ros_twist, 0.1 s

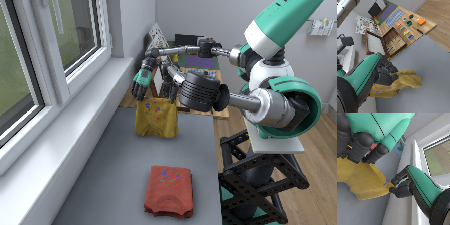R 576 -105 220, 26 8 -96, -2 100 8, 1, tips 13 37 125, 21 52 126, 7 54 128, -13 47 122, -28 49 109. L 418 -109 222, 3 5 -100, 0 100 5, 0, tips 14 -37 124, 21 -52 126, 5 -52 126, -13 -48 122, -28 -49 110. Base. Camera 356 834 783, 7 -83 -56, -99 -11 4

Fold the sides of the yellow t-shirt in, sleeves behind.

right_twist: {linear: {x: -0.002, y: -0.001, z: -0.045}, angular: {x: -0.05, y: 0.01, z: 0.00}}
right_gripper: {position: 0.000}
right_thumb: {thumb_x: 0.000, thumb_y: 0.000, thumb_z: 0.000}
right_index: {index_x: 0.000, index_y: 0.000, index_z: 0.000}
right_middle: {middle_x: 0.000, middle_y: 0.000, middle_z: 0.000}
right_ring: {ring_x: 0.000, ring_y: 0.000, ring_z: 0.000}
right_little: {little_x: 0.000, little_y: 0.000, little_z: 0.000}
left_twist: {linear: {x: 0.002, y: 0.001, z: -0.042}, angular: {x: -0.05, y: -0.01, z: 0.00}}
left_gripper: {position: 0.000}
left_thumb: {thumb_x: 0.000, thumb_y: 0.000, thumb_z: 0.000}
left_index: {index_x: 0.000, index_y: 0.000, index_z: 0.000}
left_middle: {middle_x: 0.000, middle_y: 0.000, middle_z: 0.000}
left_ring: {ring_x: 0.000, ring_y: 0.000, ring_z: 0.000}
left_little: {little_x: 0.000, little_y: 0.000, little_z: 0.000}
cmd_vel: {linear: {x: 0.000, y: 0.000}, angular: {z: 0.00}}
